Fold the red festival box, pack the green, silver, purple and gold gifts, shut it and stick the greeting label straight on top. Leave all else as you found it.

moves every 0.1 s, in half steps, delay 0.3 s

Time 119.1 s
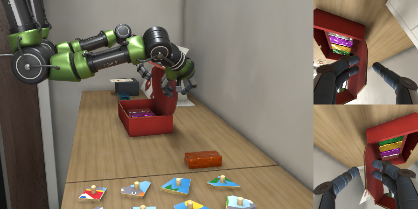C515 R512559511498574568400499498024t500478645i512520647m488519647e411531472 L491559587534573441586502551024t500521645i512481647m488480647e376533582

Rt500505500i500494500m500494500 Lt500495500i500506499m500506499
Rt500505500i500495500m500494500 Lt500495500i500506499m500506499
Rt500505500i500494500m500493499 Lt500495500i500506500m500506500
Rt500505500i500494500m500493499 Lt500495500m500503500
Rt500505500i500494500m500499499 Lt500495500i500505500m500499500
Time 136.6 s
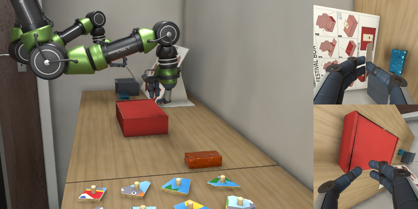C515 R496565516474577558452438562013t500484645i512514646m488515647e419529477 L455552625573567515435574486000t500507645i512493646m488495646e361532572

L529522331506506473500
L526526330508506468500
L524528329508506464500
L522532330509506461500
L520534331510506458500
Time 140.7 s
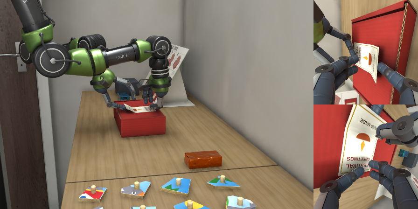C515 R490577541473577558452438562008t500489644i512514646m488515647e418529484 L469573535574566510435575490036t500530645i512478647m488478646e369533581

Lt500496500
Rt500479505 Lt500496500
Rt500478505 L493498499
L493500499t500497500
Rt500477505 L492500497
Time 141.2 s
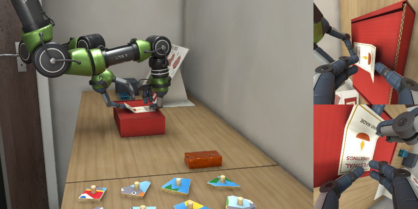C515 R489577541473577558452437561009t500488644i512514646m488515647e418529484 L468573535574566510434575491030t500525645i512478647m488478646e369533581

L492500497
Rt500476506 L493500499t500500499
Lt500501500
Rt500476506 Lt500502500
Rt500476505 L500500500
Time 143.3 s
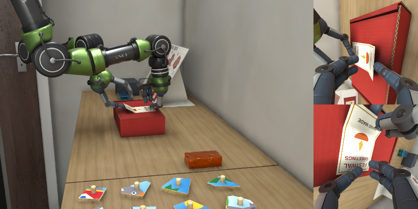C515 R489576542473577558452437561012t500485645i512514646m488515647e418529484 L466573534574567510434575490029t500524645i512478647m488478646e368533582

R463508486 L431464555500496485500
R440510479 L434456582498494477500
R418512473t500476504 L438450600500494471500
R404514473t500478504 L442450601500494471500
R403516474t500480504 L458462572502496479500
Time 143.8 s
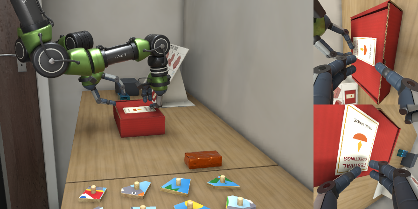C515 R488576541474577558451437561015t500482646i512514646m488515647e416529483 L457569538576564511437577490037t500528645i512474647m488474646e360532589

R408516476t500482504 L480480538
R423518480t500484503 L496492511500500496500
R440518483t500486503
R462516489t500488503
R475516494t500489503 L499500498
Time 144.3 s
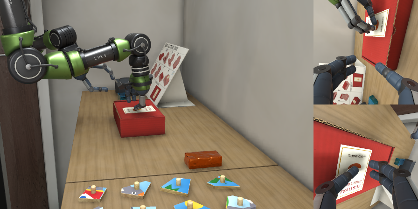C515 R471575536475578558451438561020t500477648i512514646m488515647e399533475 L447560556585550513451586488037t500528645i512473647m488474646e341525603

Rt500489502
Rt500490502
Rt500491502
Rt500492502
Rt500492502
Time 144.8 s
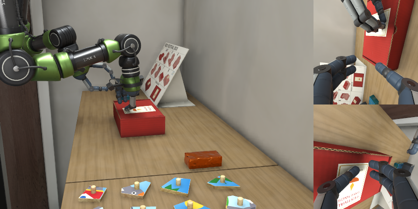C515 R466576535475578558451438561018t500479648i512514646m488515647e396533473 L447560555586550513451586488037t500528645i512473647m488474646e341525604

Rt500493502
Rt500493501 L498500501
Rt500494501
Rt500494501
Rt500495502 L497500499
Rt500495502
hold
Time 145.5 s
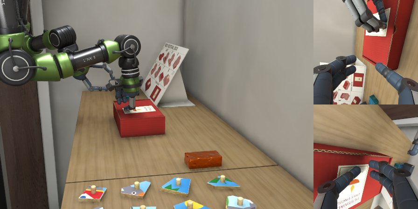C515 R465576535474577558451438562015t500482646i512514646m488515647e395533473 L447560556586550513451586488037t500528645i512473647m488474646e341525604

Rt500495501
R497494499t500495501
R500470500t500496501
R510448484498502496500t500487501i500509500m500508500
R524434456498506490500t500487499i500514500m500513500
R533434428497508484500t500493499i500512500
R537438413495510480500
R538438410495510480500t500502499
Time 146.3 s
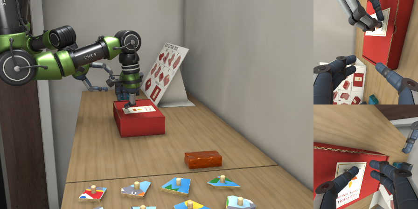C515 R467570533476578557451439563031t500472647i512521647m488520647e396533474 L447560556586550513451586488037t500528645i512473647m488474646e341525604

R540438409495510478500
R532448426496508482500
R519468454
hold
R500498496
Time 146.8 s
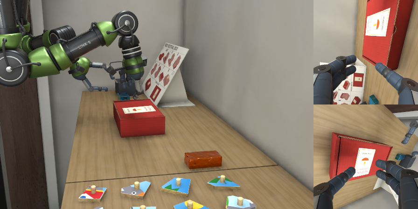C515 R475558516490582557448447567039t500471645i512527647m488527647e394533472 L447560555586550513451586488037t500528645i512473647m488474646e341525604

hold
hold
hold
hold
hold
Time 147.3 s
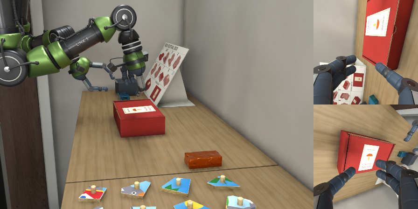C515 R477555512494583556447450568039t500471645i512527647m488527647e394533472 L447560556586550513451586488037t500528645i512473647m488474646e341525604

hold
hold
hold
hold
hold
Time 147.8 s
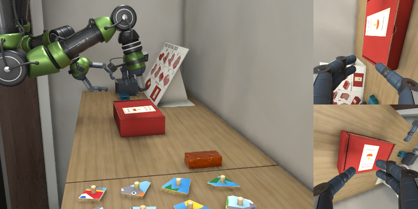C515 R477556512494583556447450568039t500471645i512527647m488527647e394533472 L447560556586550513451586488037t500528645i512473647m488474646e341525604

done
